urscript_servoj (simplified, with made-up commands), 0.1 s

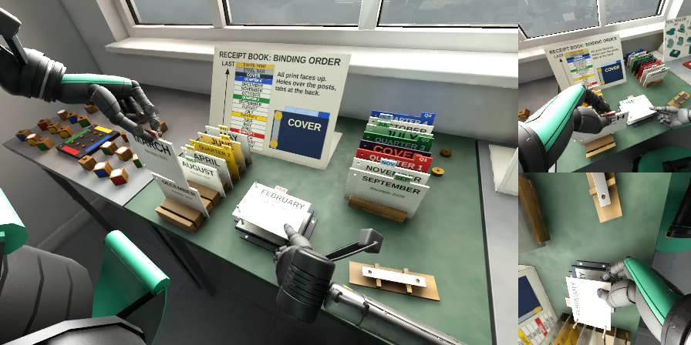R joints 61 6 -90 110 20 -79 -138, 370 210 798, 57 77 -29, -2 -34 -94, 0, tips 17 40 124, 25 57 126, 6 53 125, -10 43 56, -22 41 51. L joints 114 135 -81 124 120 -74 9, 291 438 1021, 4 -51 -86, -99 -13 3, 0, tips 15 -41 124, 23 -54 126, 6 -55 125, -10 -41 56, -22 -41 51. Torso joints 191. Base. Head 38 36. Camera 151 54 1240, 52 50 -69, 60 -79 -12
right: servoj([1.0717, 0.1023, -1.5737, 1.9233, 0.3407, -1.3795, -2.4114])
right: rq_move(255)
right: set_thumb([0.017, 0.040, 0.124])
right: set_index([0.025, 0.057, 0.126])
right: set_middle([0.006, 0.053, 0.125])
right: set_ring([-0.010, 0.043, 0.056])
right: set_little([-0.022, 0.041, 0.051])
left: servoj([1.9916, 2.3488, -1.4064, 2.1630, 2.0977, -1.2995, 0.1555])
left: rq_move(255)
left: set_thumb([0.015, -0.041, 0.124])
left: set_index([0.023, -0.054, 0.126])
left: set_middle([0.006, -0.055, 0.125])
left: set_ring([-0.010, -0.041, 0.056])
left: set_little([-0.022, -0.041, 0.051])
set_torso([0.191])
set_base([0.000, 0.000, 0.0000])
set_head([0.6628, 0.6232])

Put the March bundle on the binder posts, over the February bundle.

right: servoj([1.0725, 0.0894, -1.5722, 1.9088, 0.3483, -1.3833, -2.4148])
right: rq_move(252)
right: set_thumb([0.016, 0.038, 0.124])
right: set_index([0.025, 0.056, 0.125])
right: set_middle([0.006, 0.054, 0.125])
right: set_little([-0.021, 0.040, 0.052])
left: servoj([1.9265, 2.1758, -1.3755, 2.1626, 2.0972, -1.2707, 0.3204])
left: set_thumb([0.018, -0.064, 0.115])
left: set_index([0.021, -0.042, 0.121])
left: set_middle([0.005, -0.045, 0.120])
left: set_ring([-0.010, -0.043, 0.056])
set_base([0.000, 0.000, -0.0001])
